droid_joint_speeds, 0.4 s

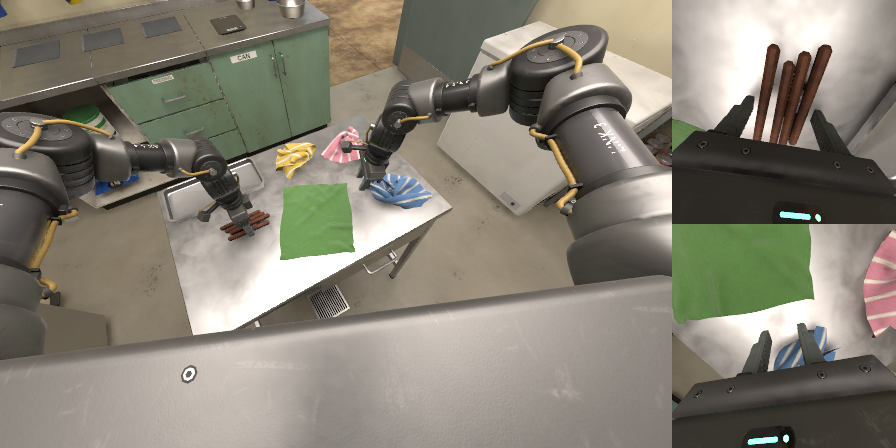R joints 92 20 -121 84 -46 3 64, 599 -150 946, 13 20 -97, 99 0 14, 37. L joints 83 23 -123 81 -53 -1 82, 543 240 857, 0 0 -100, 92 40 0, 80. Torso joints 856. Base. Head -7 60. Camera 116 -8 1535, 49 -6 -87, -12 -99 0

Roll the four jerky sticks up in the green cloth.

[-0.01, -0.01, -0.03, -0.01, 0.03, 0.00, 0.00, 0.66, -0.03, -0.02, 0.00, -0.04, 0.02, 0.00, -0.02, 0.28, 0.009, 0.000, 0.000, 0.000, 0.00, 0.00]
